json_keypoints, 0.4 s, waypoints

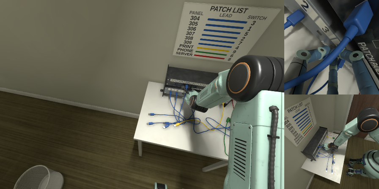R 622 13 86, 74 -4 -67, 21 -93 29, 4, tips 0 -12 147, 3 2 142, -10 11 147. Base. Camera 47 226 758, 61 13 -78, 21 -98 0
{"arm": {"points": [533.8, 18.1, 166.9, 619.9, 24.5, 82.8, 625.0, 2.3, 89.7], "thumb": [0.0, -12.0, 146.8], "index": [2.7, 1.6, 142.0], "middle": [-10.0, 10.6, 147.2]}, "base": [0.0, 0.0, 0.000]}

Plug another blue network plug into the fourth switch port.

{"arm": {"points": [536.8, 17.8, 166.0, 623.4, 22.3, 82.4, 627.6, 3.7, 88.2], "thumb": [0.0, -1.9, 142.0], "index": [-0.4, -0.4, 140.1], "middle": [1.9, -1.3, 139.4]}}
